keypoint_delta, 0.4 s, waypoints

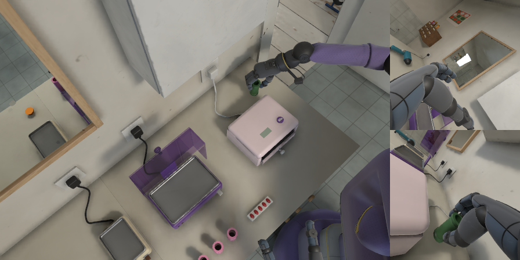R 137 1012 641, -33 94 -3, -94 -34 -10, 31, tips 16 12 106, 26 59 107, 7 59 107. L 129 683 75, -36 -13 92, 93 -1 36, 83, tips 17 11 104, 26 -92 107, 7 -92 107. Camera 2011, -7 91 42, 100 8 0

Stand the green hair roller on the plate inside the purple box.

R463441434475491512505499516t501507499i500496499m500497499 L500500500500500500500500500
